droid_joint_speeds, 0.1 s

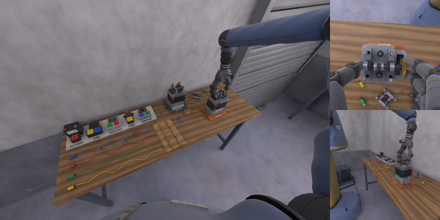R joints 109 39 -131 79 -77 24 14, 822 -461 210, -21 -6 -98, -34 94 1, 89, tips 0 -59 177, 15 52 178, -15 52 178. Torso joints 765. Base. Head -4 47. Camera 137 -12 799, 67 -4 -74, -6 -100 0

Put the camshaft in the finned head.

[-0.02, 0.01, 0.00, 0.01, 0.02, -0.02, 0.01, 0.51, 0.000, 0.000, 0.000, 0.000, 0.000, 0.000, 0.000, 0.000, 0.000, 0.000, 0.000, 0.000, 0.00, 0.00, 0.00]
